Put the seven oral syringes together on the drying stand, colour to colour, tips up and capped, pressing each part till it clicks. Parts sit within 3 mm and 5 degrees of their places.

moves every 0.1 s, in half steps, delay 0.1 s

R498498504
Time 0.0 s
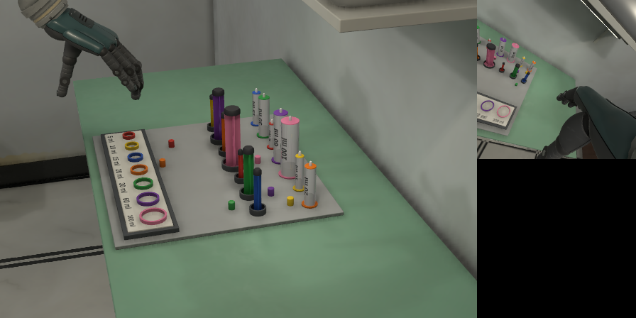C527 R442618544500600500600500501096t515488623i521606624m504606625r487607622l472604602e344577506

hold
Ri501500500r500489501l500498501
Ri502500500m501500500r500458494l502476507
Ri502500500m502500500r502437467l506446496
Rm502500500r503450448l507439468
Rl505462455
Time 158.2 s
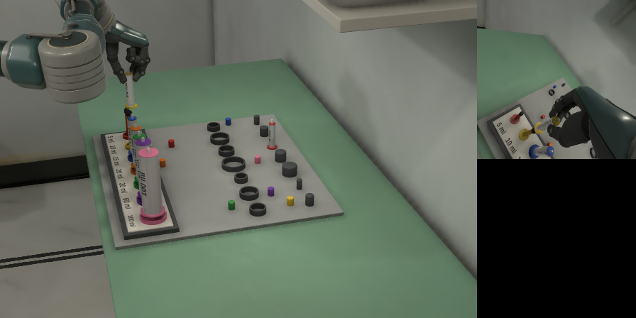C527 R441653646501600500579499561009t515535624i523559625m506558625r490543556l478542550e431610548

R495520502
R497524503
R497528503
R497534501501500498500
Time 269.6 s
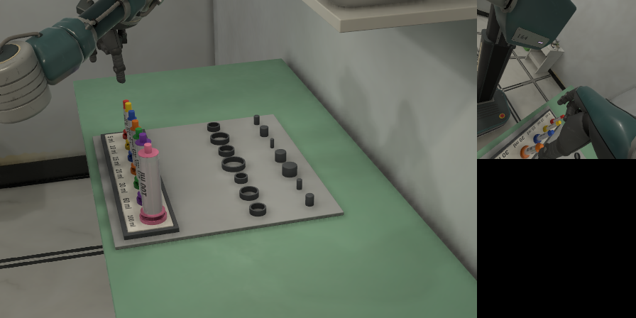C527 R436633610493599511440487579063t515494625i515600625m506544574r490540566l479539560e413606523

hold
hold
hold
hold
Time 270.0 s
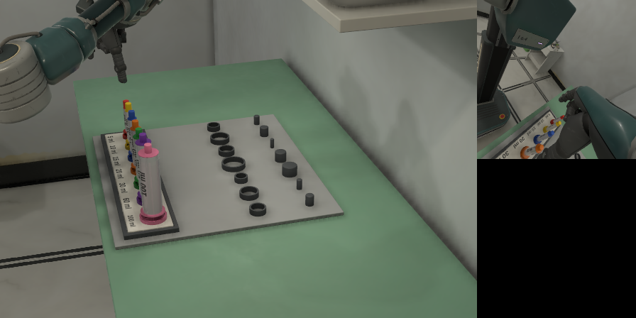C527 R436633610493599511440487579072t515488623i515605624m506544574r490540566l479539560e413606523

hold
hold
hold
hold
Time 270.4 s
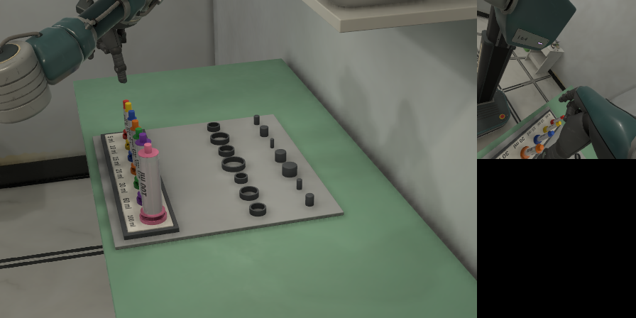C527 R436633610493599511440487579072t515488623i515605624m506544574r490540566l479539560e413606523

hold
hold
hold
hold
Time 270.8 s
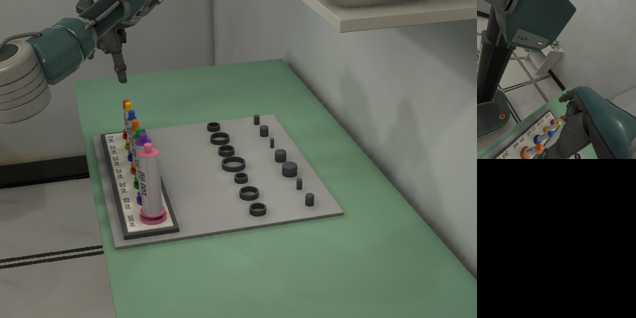C527 R436633610493599511440487579072t515488623i515605624m506544574r490540566l479539560e413606523

done
